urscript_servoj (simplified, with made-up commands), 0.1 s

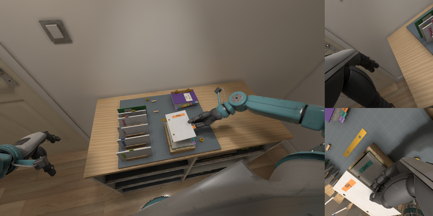R joints 11 70 -37 95 122 -52 87, 377 -285 145, 19 98 -7, 0 -7 -100, 0, tips 15 40 124, 24 54 125, 6 55 125. L joints 15 32 -14 138 21 -102 33, 400 237 236, 0 0 -100, -100 0 0, 96, tips 15 12 123, 21 -106 124, 4 -106 125. Torso joints 371. Base. Head -23 50. Camera 117 -30 663, 59 -25 -77, -39 -92 0
right: servoj([0.1967, 1.2218, -0.6408, 1.6555, 2.1295, -0.9016, 1.5127])
right: rq_move(255)
right: set_thumb([0.015, 0.040, 0.124])
right: set_index([0.024, 0.054, 0.125])
right: set_middle([0.006, 0.055, 0.125])
left: servoj([0.2676, 0.5547, -0.2397, 2.4165, 0.3730, -1.7846, 0.5722])
left: rq_move(0)
left: set_thumb([0.015, 0.012, 0.123])
left: set_index([0.021, -0.106, 0.124])
left: set_middle([0.004, -0.106, 0.125])
set_torso([0.371])
set_base([0.000, 0.000, 0.0000])
set_head([-0.4050, 0.8799])

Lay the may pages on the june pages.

right: servoj([0.1411, 1.2129, -0.6189, 1.6322, 2.1947, -0.8779, 1.4487])
right: set_thumb([0.017, 0.055, 0.118])
right: set_index([0.022, 0.047, 0.122])
right: set_middle([0.006, 0.049, 0.122])
left: servoj([0.2682, 0.5548, -0.2409, 2.4163, 0.3717, -1.7852, 0.5723])
set_base([0.000, 0.000, -0.0001])
set_head([-0.4035, 0.8803])
